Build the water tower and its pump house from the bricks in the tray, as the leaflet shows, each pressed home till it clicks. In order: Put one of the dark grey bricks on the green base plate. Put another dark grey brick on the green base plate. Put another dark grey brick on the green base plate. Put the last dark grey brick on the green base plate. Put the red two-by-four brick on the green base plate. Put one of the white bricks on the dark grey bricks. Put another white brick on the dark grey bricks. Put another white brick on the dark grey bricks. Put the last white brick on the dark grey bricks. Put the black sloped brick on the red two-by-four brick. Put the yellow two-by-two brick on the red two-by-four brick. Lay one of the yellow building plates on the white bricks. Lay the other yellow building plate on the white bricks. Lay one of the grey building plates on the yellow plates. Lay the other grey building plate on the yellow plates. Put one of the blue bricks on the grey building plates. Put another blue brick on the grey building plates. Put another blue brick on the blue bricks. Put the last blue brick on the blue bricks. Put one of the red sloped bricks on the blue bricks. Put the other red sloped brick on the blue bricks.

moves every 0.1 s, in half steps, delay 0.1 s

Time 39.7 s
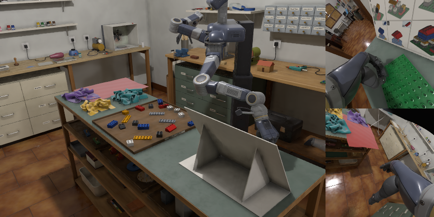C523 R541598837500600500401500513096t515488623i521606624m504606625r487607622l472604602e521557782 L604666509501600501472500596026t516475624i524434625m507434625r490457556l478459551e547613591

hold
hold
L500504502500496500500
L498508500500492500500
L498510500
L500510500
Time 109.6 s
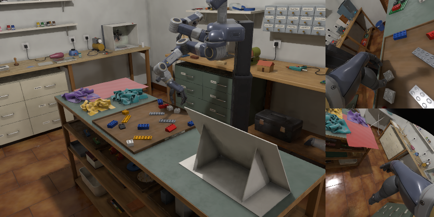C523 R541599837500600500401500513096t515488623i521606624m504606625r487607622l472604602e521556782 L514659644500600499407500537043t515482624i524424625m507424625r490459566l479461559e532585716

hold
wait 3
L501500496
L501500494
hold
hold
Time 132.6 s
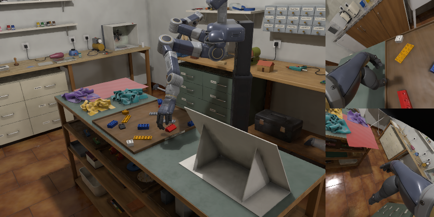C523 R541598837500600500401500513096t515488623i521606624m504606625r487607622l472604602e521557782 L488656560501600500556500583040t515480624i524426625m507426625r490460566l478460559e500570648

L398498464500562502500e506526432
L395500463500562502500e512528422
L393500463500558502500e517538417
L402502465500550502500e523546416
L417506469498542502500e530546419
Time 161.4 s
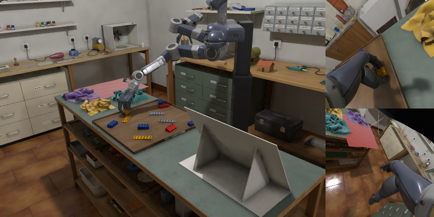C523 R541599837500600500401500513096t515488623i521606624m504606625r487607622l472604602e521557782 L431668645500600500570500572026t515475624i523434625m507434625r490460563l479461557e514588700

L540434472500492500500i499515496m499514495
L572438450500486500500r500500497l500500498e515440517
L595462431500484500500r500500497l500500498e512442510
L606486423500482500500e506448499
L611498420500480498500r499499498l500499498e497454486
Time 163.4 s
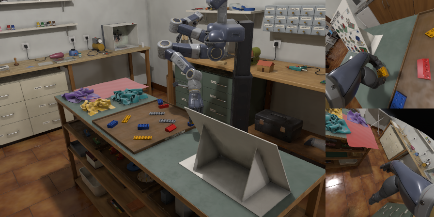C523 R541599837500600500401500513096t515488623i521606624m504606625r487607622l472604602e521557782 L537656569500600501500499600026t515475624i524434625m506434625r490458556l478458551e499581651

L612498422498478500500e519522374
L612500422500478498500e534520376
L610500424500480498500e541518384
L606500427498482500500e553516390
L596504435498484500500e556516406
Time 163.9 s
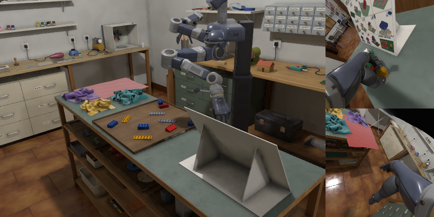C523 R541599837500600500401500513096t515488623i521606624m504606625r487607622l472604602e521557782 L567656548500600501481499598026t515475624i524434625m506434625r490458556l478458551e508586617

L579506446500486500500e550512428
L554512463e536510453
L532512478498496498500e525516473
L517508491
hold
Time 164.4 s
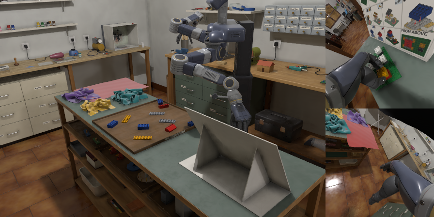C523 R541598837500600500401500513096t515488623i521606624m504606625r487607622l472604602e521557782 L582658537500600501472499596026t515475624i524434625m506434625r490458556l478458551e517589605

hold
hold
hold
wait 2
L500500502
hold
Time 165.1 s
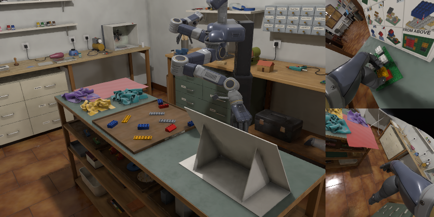C523 R541598837500600500401500513096t515488623i521606624m504606625r487607622l472604602e521557782 L583659537500600500472500596026t515475624i524434625m506434625r490458556l478458551e517589605

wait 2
L504502499
L506504497500498502500
L504508499
L502512502
L504516501
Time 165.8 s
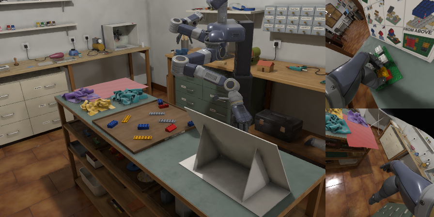C523 R541598837500600500401500513096t515488623i521606624m504606625r487607622l472604602e521557782 L583660537500600500471500596026t515475624i524434625m506434625r490458556l478458551e518590605

L504518501
L504516501
L502512500
L502512500t504473491i497515495r500499500
L502516502
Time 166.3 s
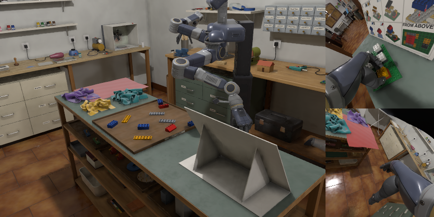C523 R541598837500600500401500513096t515488623i521606624m504606625r487607622l472604602e521557782 L583664537500600500471500596026t515475624i524434625m506434625r490458556l478458551e518593605

L502522502e502508500
L502526502e502508500
L502524502
Lt502472491i499513496
hold
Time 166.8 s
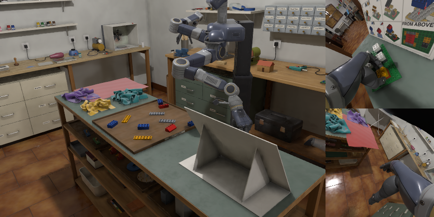C523 R541599838500600500401500513096t515488623i521606624m504606625r487607622l472604602e521557782 L583665537500600499471501596026t515475624i523435625m506435625r490457556l478458551e519594604

hold
L500516502t503468489i498515495m499515494
L500512502t503468488i498516495
L502516502t503468488
L502520502
L502526502500500502500
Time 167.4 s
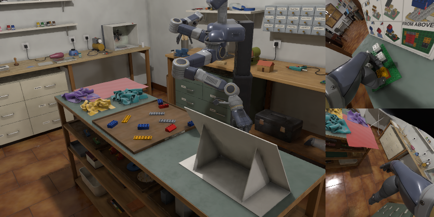C523 R541599838500600500401500513096t515488623i521606624m504606625r487607622l472604602e521557782 L583665537500600499471501596025t515475624i524435625m505435625r490457556l478458551e519594604

L502532502
L502532502
hold
hold
L502520502
L502512502506500497500
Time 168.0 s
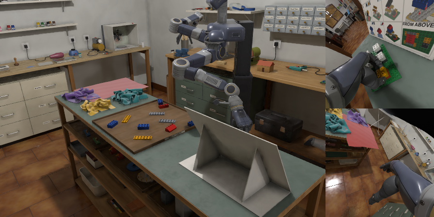C523 R541599838500600500401500513096t515488623i521606624m504606625r487607622l472604602e521557782 L583665537499600498471501596025t515475624i524435625m505435624r490457556l478458551e519595604

L502516502504500497500
L502522502e502506500
L503530504500500502500
L503536504
hold
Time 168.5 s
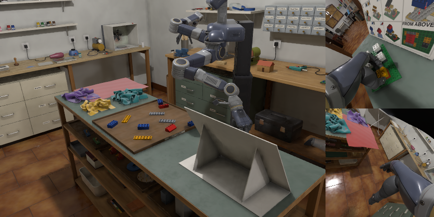C523 R541599838500600500401500513096t515488623i521606624m504606625r487607622l472604602e521557782 L583665537499600498471502596025t515475624i524435625m505435624r490457556l478458551e519595604

hold
hold
hold
L500516502
L500502502t502476493i498511497m500510497
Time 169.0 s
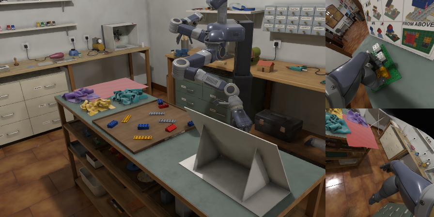C523 R541599838500600500401500513096t515488623i521606624m504606625r487607622l472604602e521557782 L583665537499600498471502596025t515475624i524435625m505435624r490457556l478458551e519594604

L502500502t501492499i499504499m500504499
Lt500501500i500499500m500500499
Lt500502500i500498500m500498500
Lt500502500i500497500m500497500
Lt500503500i500496500m500496500
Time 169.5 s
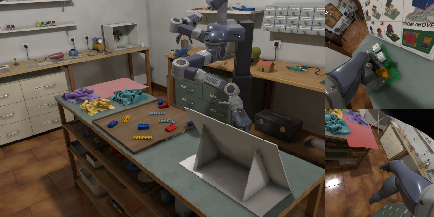C523 R541598837500600500401500513096t515488623i521606624m504606625r487607622l472604602e521557782 L583665537499600499471500596030t515478624i524433625m506433624r490457556l478458551e519594605

Lt500504500i500494500m500494500r500501502l501502502
Lt500502500m500495501r500502506l500501503
Lr500501505l501502506
Lt500499500r500501503l500501503
L502496502m501500500r500500502
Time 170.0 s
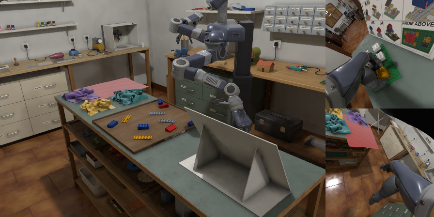C523 R541598837500600500401500513096t515488623i521606624m504606625r487607622l472604602e521557782 L583665537499600499471500596040t515481624i524427625m506426625r490459561l479460555e519594605

L502484502r500500502l500500502
L502468500r500500502e498476498
L502460500r500500502e496466499
L502458502r500500502l500500502
L502474502
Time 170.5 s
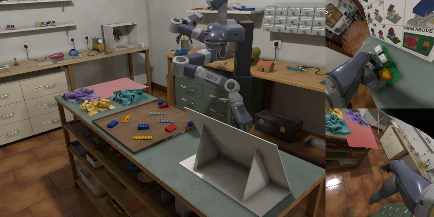C523 R541598837500600500401500513096t515488623i521606624m504606625r487607622l472604602e521557782 L583657537499600499471501596039t515480624i524427625m507426625r490459564l478460558e518588604

Lr500500502
Lr500501501l501501501
hold
Li500499500
Lt500503501i499495501m499504498
Lt500513502i497485502m498517487
Lt500523501i494478501m499529467
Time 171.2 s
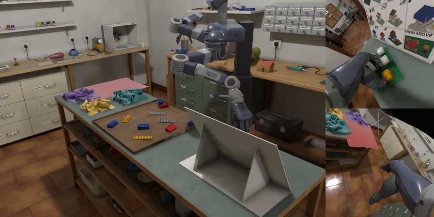C523 R541598837500600500401500513096t515488623i521606624m504606625r487607622l472604602e521557782 L583656537499600499471500596041t515482625i524423626m506429624r490460566l479461560e518588604

Lt501525499i493475498m500524459
Lt500519497i494483496m501511465
Lm501503485
Lm501501494
Lm500500497
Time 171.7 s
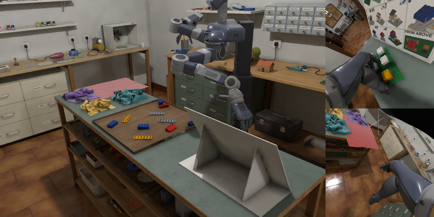C523 R541598837500600500401500513096t515488623i521606624m504606625r487607622l472604602e521557782 L583657537499600499471500596070t515511623i515395624m506457578r490460566l479461560e518588604

hold
hold
L475498507500502500500t500494501i500506501
L445498512500504500500t500485501i500516500
L414498520500508500500t501485499i500517496e451486564
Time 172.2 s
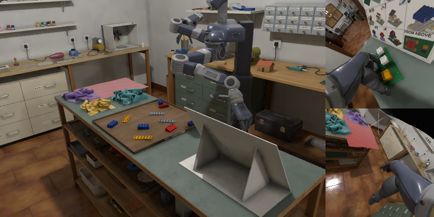C523 R541598837500600500401500513096t515488623i521606624m504606625r487607622l472604602e521557782 L577656538499600499473500596061t515505624i515402625m506457575r490460566l479461560e514588609

L391498527500510500500t500488495i500515489e448480579
L377498529500510500500t500490488i501513484e448476591
L373500530500512500500t500489484i501511488e456482592
L373498528500514500500t501490487i501509494e466478592
Re500500500 L373500528500514500500i500503499e475478586
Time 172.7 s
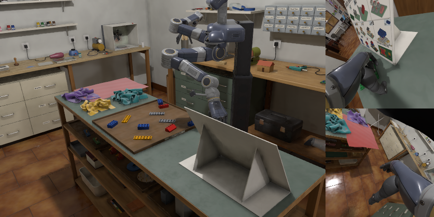C523 R541598837500600500401500513096t515488623i521606624m504606625r487607622l472604602e521556782 L548656545499600499482501598031t516486611i516424608m506457575r490460566l479461560e502582632

L371500528500514500500t500497498i500502500e481482583
L369500529502514500500t500498500e487486574
L369498529500514500500t500497500i500504499m500500498r500500499l500499499e493494569
L371500528500516502500i500501500m500500499r499500500l500499500e495508562
L371498528500514502500t500497499i500503499l500500499e498520553
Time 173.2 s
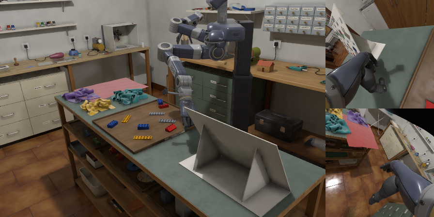C523 R541599837500600500401500513096t515488623i521606624m504606625r487607622l472604602e521557782 L508656553500600499497501600022t516480607i517429607m506456573r490460566l479461559e499580652

L371498528500514500500t501499500i500499500m500500501l500500501e498524545
L371500528500514500500e501528536
L375504528502512500500e502534522
L389508525502508500500i500499500e501536508
L408518521500508502500
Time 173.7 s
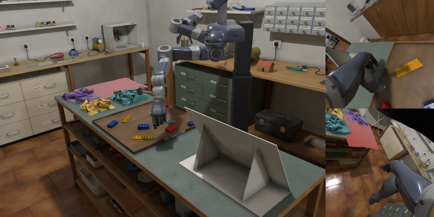C523 R541598837500600500401500513096t515488623i521606624m504606625r487607622l472604602e521557782 L477656560501600500508500600022t517479606i517428607m506457574r490460566l479461560e499588660

L441528513
L471528506500502502500
L490518502
hold
hold
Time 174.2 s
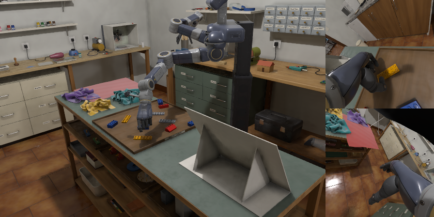C523 R541598837500600500401500513096t515488623i521606624m504606625r487607622l472604602e521557782 L465663563500600500511500599022t517479606i517428607m506456574r490460566l479461560e499594659

hold
L502516498
L501536496
L503548495500502500500e506526489
L503546495e506524487
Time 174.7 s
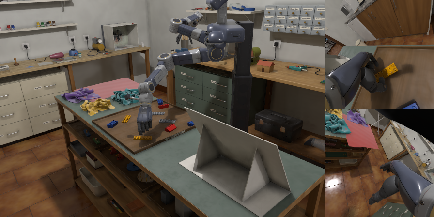C523 R541598837500600500401500513096t515488623i521606624m504606625r487607622l472604602e521557782 L465669562500600500511500599022t517479606i517428607m506456574r490460566l479461560e500597657

L502538500e504522489
L502528502t500496500i500504500
L502512500t500495500i500505500
L504504499
Lt500497500i500505500
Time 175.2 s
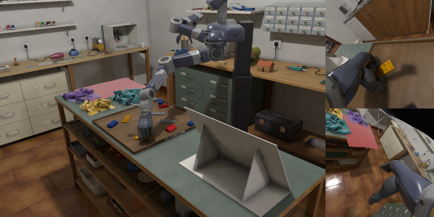C523 R541598837500600500401500513096t515488623i521606624m504606625r487607622l472604602e521556782 L465675562500600500512500599016t517475607i517432608m506457574r490460566l479461560e501601656

Lt500501500i500501500l500500499
Lt500499499i501504499m500500498r500500498l500500498
Lt500496498i501506497m500500497r501500497l501500497
Lt500494498m500500497
L502498500t501493498i501508498m500500497r500500497l501499497
L502492500m500500497r500500497
L502480500m501500497r500500497l500500498
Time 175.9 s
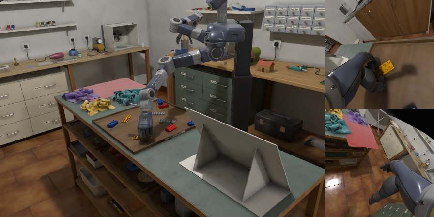C523 R541599837500600500401500513096t515488623i521606624m504606625r487607622l472604602e521556782 L465675562500600500512500599015t517475607i517433608m506456570r490460562l479460556e501601656

L504460499500498500500i501507497m501500497r500500497l500500498
L512440500500494500500
L540428499498484500500m500500497r500499497l500499498e494462522
L578428493498470500500e497466527
L610452492498460500500m500500497l500499498e500484524
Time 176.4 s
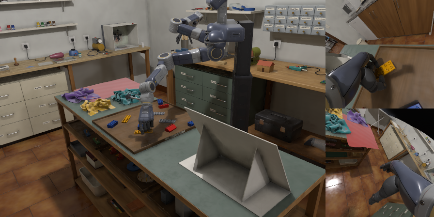C523 R541598837500600500401500513096t515488623i521606624m504606625r487607622l472604602e521556782 L471662562500600499503501600015t518475607i517433608m507456566r490460558l479459553e500593661

L628478490498454498500m500499498r499499499e501498516
L636496489498450498500e502510510
L638500486496448499500e502516498
L637500484496446501500t499493497m500499499r500499499e502520487
L637502482496444501500e501522473
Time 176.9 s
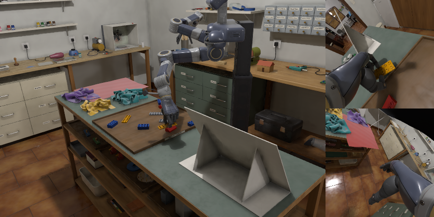C523 R541598837500600500401500513096t515488623i521606624m504606625r487607622l472604602e521556782 L505657559501600496459504591016t518475607i517433608m507455563r490459557l478459552e500594662

L636502475496442501500e501522453
L634500467496442501500e502520436
L633500461494442501500e506518422
L630500455494444503500e513516406
L627500450494444503500e523516394
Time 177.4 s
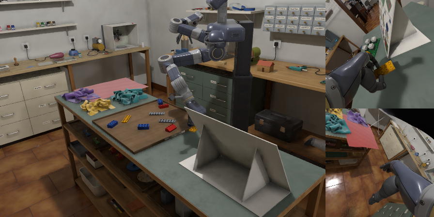C523 R541599837500600500401500513096t515488623i521606624m504606625r487607622l472604602e521557782 L542657550502600492417506556016t517475607i517433608m507455563r490458556l478459551e501599643

L624500444494444503500e534512386
L621500439495446505500e547508379
L620498433495448505500e562504376
L617498431495450505500e577502380
L615500432494452503500e590498385
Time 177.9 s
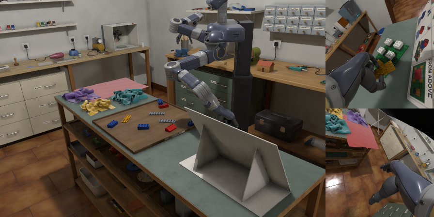C523 R541598837500600500401500513096t515488623i521606624m504606625r487607622l472604602e521556782 L578657532503599488400503503016t517475607i517433608m507455563r490458556l478459551e516600610

L610502435494458503500e599496398
L597504441495466505500e600494416
L573510458496476503500e585500441
L550516472496484503500e562504464
L526516487e534506484
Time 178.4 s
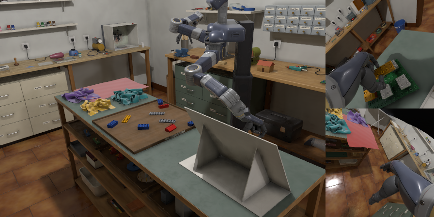C523 R541598837500600500401500513096t515488623i521606624m504606625r487607622l472604602e521557782 L599659518504599487403501475016t517475607i517433608m507455563r490458556l478459551e540600589

L507512497e511504494
L500510500
L502506502
L502502502
hold
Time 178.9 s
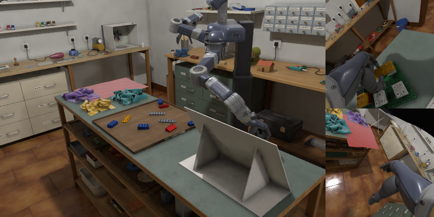C523 R541598837500600500401500513096t515488623i521606624m504606625r487607622l472604602e521557782 L601662517504599486404500473016t517475607i517433608m507455563r490458556l478459551e542601589

hold
hold
L503504504504500497500
L503508507507500497500
L503508506507500497500
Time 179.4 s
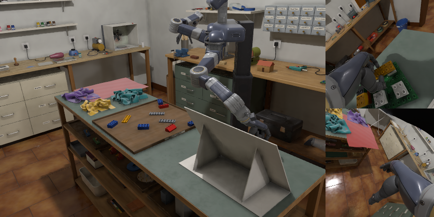C523 R541598837500600500401500513096t515488623i521606624m504606625r487607622l472604602e521557782 L601663518505599488404502474016t517475607i517433608m507455563r490458556l478459551e542602589

L503508504
L502508502
L502506502
hold
hold
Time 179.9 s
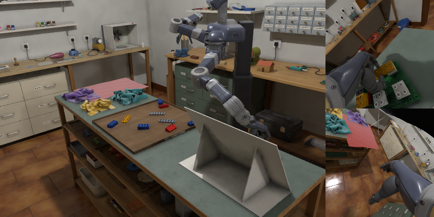C523 R541598837500600500401500513096t515488623i521606624m504606625r487607622l472604602e521557782 L601665518506599490404503474016t517475607i517433608m507455563r490458556l478459551e543603588

L502512502t501491497i502510495r500499500
L502518502500500502500t501485495i503515492m500501501
L502522502499500504500t502482493i504519490
L502526502499500506500
L502528500500500508500t501481493
L502528498500500508500i501518492m500499499
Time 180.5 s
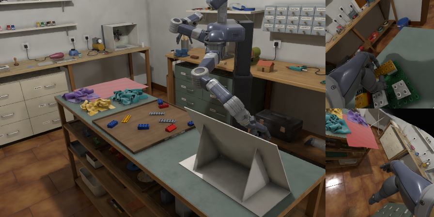C523 R541599838500600500401500513096t515488623i521606624m504606625r487607622l472604602e521557782 L601666518504599488404501474016t519475606i520433606m507456564r490457556l478459551e544603588

L502526498
hold
Li501515495
hold
L502516500
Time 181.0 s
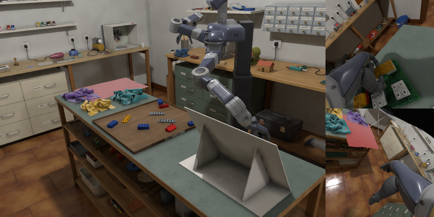C523 R541599838500600500401500513096t515488623i521606624m504606625r487607622l472604602e521557782 L601667518501599488404498474015t517474606i519434605m507455563r490457556l478459551e544603588

L502508500
L502502502t501486495i501512496
L502502502t500495498i500505499
Lt500501499i500500499
Lt500502499i501499499
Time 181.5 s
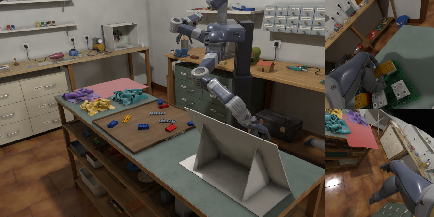C523 R541598837500600500401500513096t515488623i521606624m504606625r487607622l472604602e521557782 L601667518501599488404498474016t517474606i519433606m507455563r490457556l478459551e544603588

L504504501t500502500
hold
L502498500502500502500
L504478499513500502500i499500501
L506458497523500502500
